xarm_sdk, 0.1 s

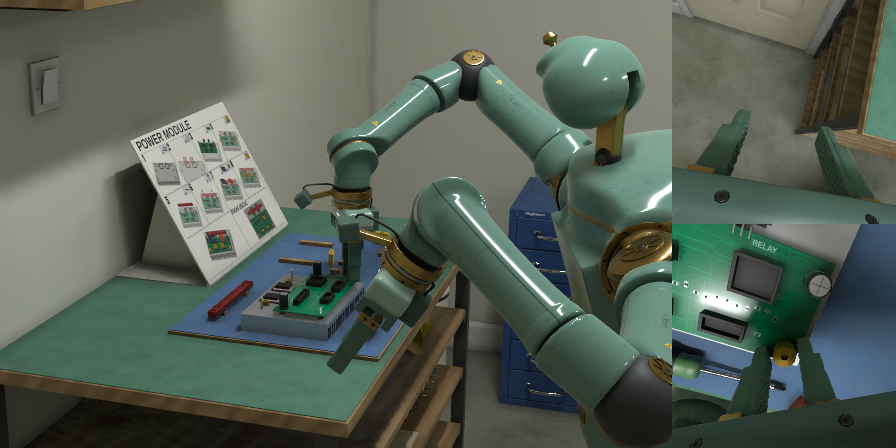R 520 -286 63, 0 0 -100, 28 -96 -1, 25. L 515 346 183, 53 -11 -84, -21 -98 0, 60. Camera 491 1568 702, 3 -96 -29, -100 -3 1
right.set_servo_cartesian([520.0, -286.3, 62.8, -179.7, 0.1, 16.4])
right.set_gripper_position(192)
left.set_servo_cartesian([514.6, 346.0, 183.4, -179.8, -33.1, -12.5])
left.set_gripper_position(461)

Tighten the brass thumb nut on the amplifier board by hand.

right.set_servo_cartesian([520.7, -286.4, 62.2, -179.6, 0.1, 42.7])
left.set_servo_cartesian([514.7, 345.9, 183.6, -179.7, -33.1, -12.5])
